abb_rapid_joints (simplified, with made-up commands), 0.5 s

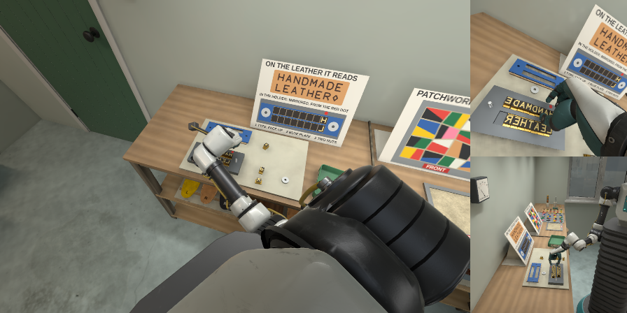R joints 7 3 93 -28 -76 70, 471 -327 81, 17 7 -98, 43 -90 0, 15, tips 15 26 124, 16 67 125, 7 44 69, -10 41 62, -22 39 57. Torso joints 447. Base. Head -38 55. Camera 48 -48 739, 45 -36 -82, -62 -78 0
MoveAbsJ [7.3,2.6,92.9,-27.5,-75.7,69.5], v10, fine, tool0;
g_MoveTo 14.7;
Set_thumb [15.1,25.9,124.3];
Set_index [15.5,67.3,125.5];
Set_middle [6.8,43.9,69.1];
Set_ring [-10.2,40.8,62.4];
Set_little [-21.8,39.2,56.6];
Set_torso [447.4];
Set_base [0.0,0.0,0.0];
Set_head [-38.5,54.8];

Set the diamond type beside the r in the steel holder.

MoveAbsJ [0.7,18.4,97.0,-16.1,-80.0,82.4], v300, fine, tool0;
Set_thumb [15.3,26.3,123.8];
Set_index [15.5,68.1,125.4];
Set_middle [6.3,43.1,74.0];
Set_ring [-10.2,40.8,65.4];
Set_little [-21.1,39.0,58.8];
Set_base [0.1,0.1,0.0];
